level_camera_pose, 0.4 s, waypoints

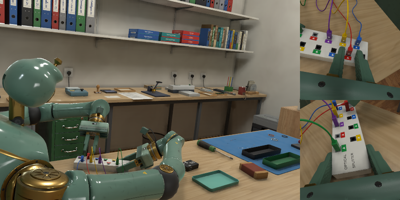R -65 448 1001, -87 49 0, 0 -1 100, 60. L -190 410 1030, 0 59 -81, -100 0 0, 20. Camera 464, 2 19 98, 100 -10 0
R484612500413549500500499600060 L452602508500559419400500500020

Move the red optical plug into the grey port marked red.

R484615500414551500500499600050 L453605504500559419400500500020
